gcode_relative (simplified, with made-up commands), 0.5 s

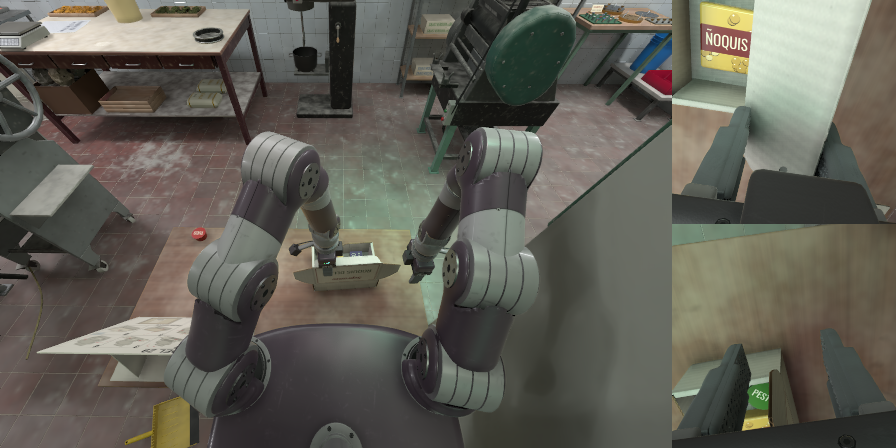R 355 -243 181, 0 0 -100, -100 -5 0, 54. L 371 26 198, 0 0 -100, -100 -6 0, 50. Base. Head 0 54. Camera 16 -1 915, 58 0 -81, 0 -100 0

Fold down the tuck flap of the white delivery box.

T2 G91 G1 X-4.9 Y-0.1 Z-5.4 A0.1 B-0.2 C0.1 S13.9
